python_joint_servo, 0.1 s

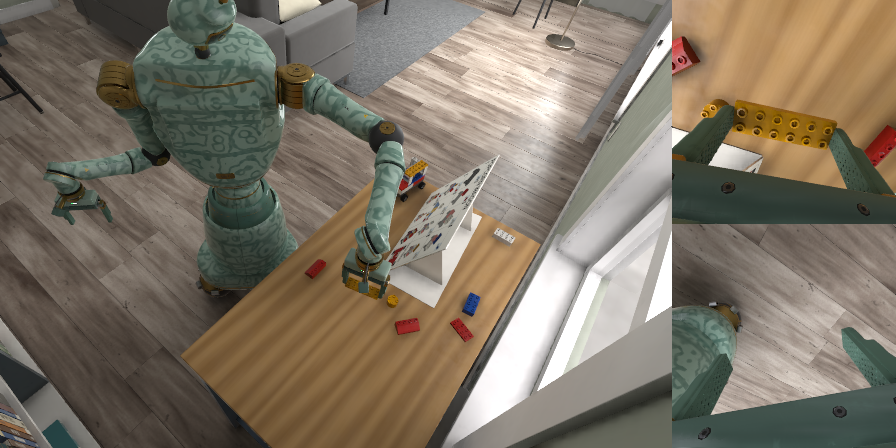R joints -5 -3 56 122 140 139 73, 194 -472 680, 1 0 -100, 5 -100 0, 110. L joints 98 52 -102 72 -114 89 -36, 582 403 822, 1 1 -100, -49 -87 -1, 95. Torso joints 247. Base. Camera 1102 230 1741, -62 10 -78, 9 99 6
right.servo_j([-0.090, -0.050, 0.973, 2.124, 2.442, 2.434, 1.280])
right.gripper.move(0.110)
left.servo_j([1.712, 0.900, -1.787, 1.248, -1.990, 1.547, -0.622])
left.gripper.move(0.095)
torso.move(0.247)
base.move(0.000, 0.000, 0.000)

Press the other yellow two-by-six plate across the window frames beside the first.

right.servo_j([-0.090, -0.050, 0.973, 2.125, 2.442, 2.435, 1.280])
left.servo_j([1.735, 1.097, -1.783, 1.580, -2.054, 1.576, -0.339])
left.gripper.move(0.085)
